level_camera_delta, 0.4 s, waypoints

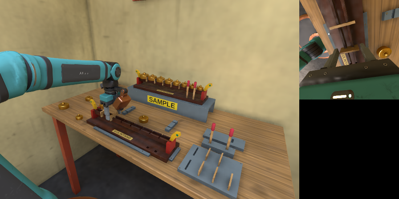R -177 400 701, 0 100 0, 57 0 82, 66. Base. Camera 479, 1 41 91, 100 -1 0

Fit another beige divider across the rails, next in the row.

R518462486
